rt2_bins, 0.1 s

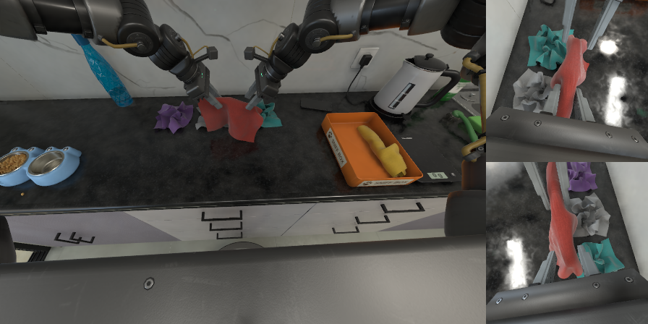R 615 -52 167, 19 49 -85, 98 -1 21, 41. L 616 56 168, 17 -50 -85, -98 0 -19, 26. Base. Head -3 56. Camera 121 -3 519, 56 -3 -83, -5 -100 0

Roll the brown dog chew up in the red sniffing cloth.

0 128 128 128 128 128 128 160 128 128 128 128 127 128 204 128 128 128 128 128
